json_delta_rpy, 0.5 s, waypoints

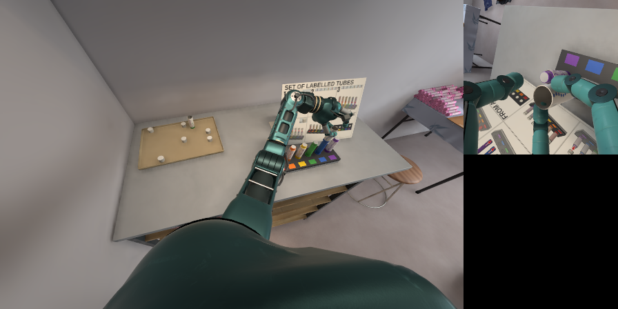R 408 -578 192, -28 -65 -71, 28 65 -71, 35, tips 0 -31 152, 19 11 153, -20 12 153. Base. Head -18 53. Camera 100 -23 641, 56 -19 -80, -32 -95 0

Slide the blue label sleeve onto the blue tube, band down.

{"arm": {"position": {"x": 0.0, "y": 0.0, "z": -40.0}, "rotation": {"roll": 0.0, "pitch": 0.4, "yaw": 0.3}, "grip": 0.14, "thumb": {"thumb_x": 0.0, "thumb_y": 0.1, "thumb_z": 0.0}, "index": {"index_x": -5.6, "index_y": -3.0, "index_z": -2.2}, "middle": {"middle_x": 5.9, "middle_y": -2.9, "middle_z": -2.1}}, "base": {"forward": 0.3, "left": 0.0, "turn_left": 0.0}}
